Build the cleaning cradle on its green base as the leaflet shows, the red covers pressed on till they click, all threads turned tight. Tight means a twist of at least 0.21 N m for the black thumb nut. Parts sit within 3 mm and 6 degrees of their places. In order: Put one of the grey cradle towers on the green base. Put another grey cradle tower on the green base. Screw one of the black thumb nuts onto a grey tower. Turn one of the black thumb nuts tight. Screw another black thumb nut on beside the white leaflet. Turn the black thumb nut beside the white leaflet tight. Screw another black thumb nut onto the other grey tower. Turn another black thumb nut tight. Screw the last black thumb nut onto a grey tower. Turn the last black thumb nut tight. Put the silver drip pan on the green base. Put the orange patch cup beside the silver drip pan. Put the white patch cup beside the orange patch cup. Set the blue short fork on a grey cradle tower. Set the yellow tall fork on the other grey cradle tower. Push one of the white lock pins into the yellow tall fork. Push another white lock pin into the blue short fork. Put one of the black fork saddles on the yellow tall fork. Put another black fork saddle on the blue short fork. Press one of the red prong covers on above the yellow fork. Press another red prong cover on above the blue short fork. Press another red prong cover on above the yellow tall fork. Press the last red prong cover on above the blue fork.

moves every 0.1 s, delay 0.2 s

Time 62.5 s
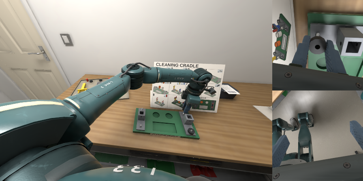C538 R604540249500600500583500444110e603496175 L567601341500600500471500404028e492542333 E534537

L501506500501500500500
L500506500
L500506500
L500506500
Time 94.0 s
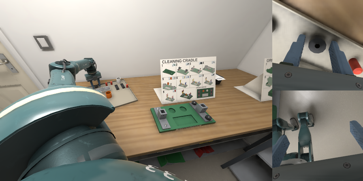C538 R605538219500600500564500423110e583495148 L411613415500600500578500563044e418543342 E549537

hold
L500500500500500499494
hold
L500500500500500500494
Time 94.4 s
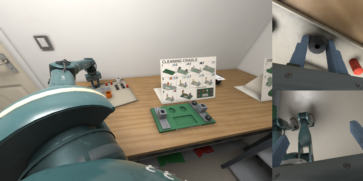C538 R605538219500600500564500423110e583495148 L411613415500600500578500563032e418543342 E549537

hold
hold
L500498500500499500500
L502486498500497500500
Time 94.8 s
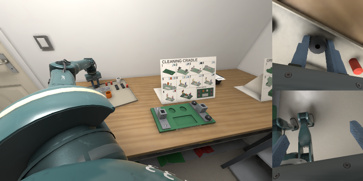C538 R605538219500600500564500423110e583495148 L411613415500600500578500563029e418543342 E549537

L508475494500495500500
L521475485500488500500
L533481476500481500500
L542485468500475500500e475500476
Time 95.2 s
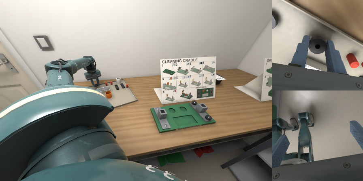C538 R605538219500600500564500423110e583495148 L412607414500600500575500566029e415542340 E549537

Re500502500 L548488463500470500500e479503479
L553491460500466499500e485502482
L555493459499463499500e491501489
L555495458499460499500e496501495
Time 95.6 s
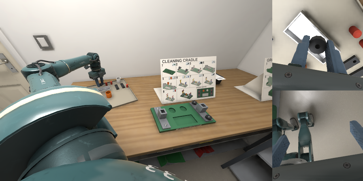C538 R605537219500600500564500423110e583495148 L428600402499600501549499587029e405541330 E549537

L554496458499459499500
L555496459499458499500
L556496458499456499500
L556495458499455499500
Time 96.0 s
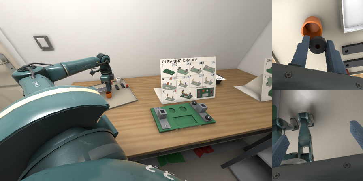C538 R605537219500600500564500423110e583496148 L451597385500600501495499600029e402542327 E549537

L555495458499455499500
L555495458499455500500
L554495459499455500500
L554495460499456500500
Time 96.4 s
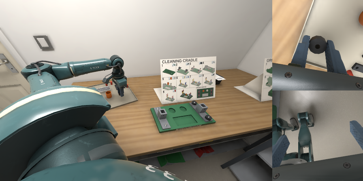C538 R605537219500600500564500423110e583496148 L474595367500600501437499578029e407541332 E549537

L554495459499456499500
Re500500500 L554495459500457499500e549495529
L554495459500459500500e556491527
L554495460500461500500
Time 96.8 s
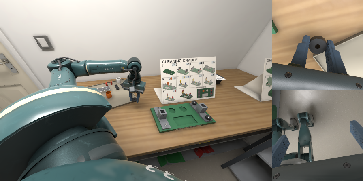C538 R605537219500600500564500423110e583496148 L497593350500600500403500525029e422541344 E549537

L554498459499463500500
L552502461499467499500
L549506463499471499500
L538513471500477499500
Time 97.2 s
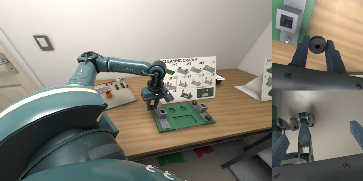C538 R605537219500600500564500423110e583495148 L519591333499600501405500469029e448537354 E549537

L522520483500486500500
L508519494500493500500
L502510499
hold
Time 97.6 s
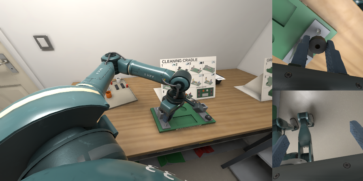C538 R605537219500600500564500423110e583495148 L535596320500600500420500440029e469539355 E549537

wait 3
L500500501
hold
L500500501
hold
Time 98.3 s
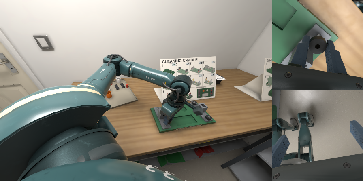C538 R605537219500600500564500423110e583495148 L536599320500600500421500438029e470540355 E549537

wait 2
L500501500
L499503499
L498505499499500499500
L498506499
L498506499
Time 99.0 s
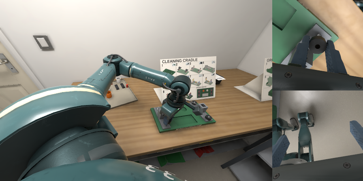C538 R605537219500600500564500423110e583495148 L536599320500600500421500438029e470540355 E549537

L499506499
L499505499
L500506500
L500506500
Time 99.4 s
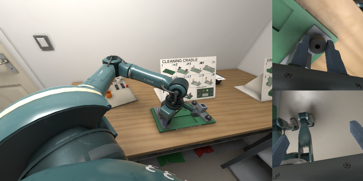C538 R605537219500600500564500423110e583495148 L535602320501600499421500438029e468542355 E549537

L500506500
L500506500
L500506500
L500505500
